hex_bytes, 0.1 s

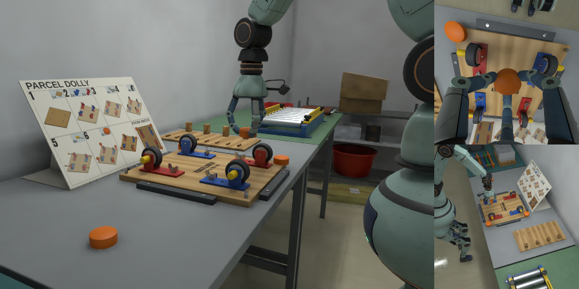R 89 172 869, 0 100 1, -73 0 -68, 39, tips 0 -26 145, 25 15 146, -23 15 145. Base. Camera 1114, 1 24 97, 100 -2 0

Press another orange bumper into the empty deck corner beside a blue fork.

8EA90D8078007FB7D6D3F800800800800800800800800800800800800
